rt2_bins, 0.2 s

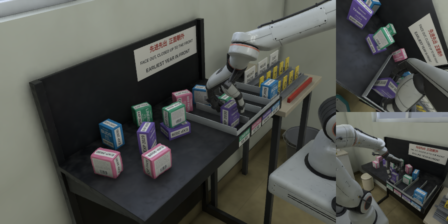R 403 115 79, -10 -36 -93, 99 9 -14, 69, tips 21 21 177, 34 111 178, 9 112 178, -14 57 93, -30 55 85. Base. Camera -262 942 651, 68 -55 -48, -66 -75 -8

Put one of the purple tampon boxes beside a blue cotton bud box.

0 128 128 128 128 128 128 139 128 133 128 128 125 128 128 125 128 128 128 128 128 128 128 128 128 128
